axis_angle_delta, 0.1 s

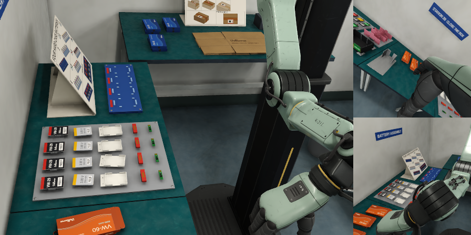R 270 662 267, 0 0 -100, 100 0 0, 82, tips 19 -13 147, 20 121 150, 7 55 100, -14 48 94. Base. Camera 628 1054 911, -23 -77 -59, -97 21 9

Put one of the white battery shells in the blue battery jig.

position: 0.0 0.0 0.0; gripper: 8.3; thumb: 0.0 0.0 0.0; index: -0.1 0.5 -0.1; middle: 0.1 -0.3 -0.8; ring: 0.1 0.0 -1.4
base: 0.0 0.0 0.0
